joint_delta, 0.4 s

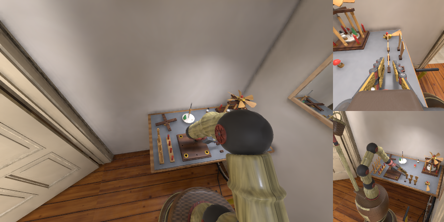R joints -6 -6 55 104 -77 57 150, 475 -179 98, 16 -81 -57, -98 -17 -4, 26. Torso joints 176. Base. Camera 56 193 828, 69 1 -72, 2 -100 0

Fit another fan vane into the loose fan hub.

R500501500499500500500474 B500500500
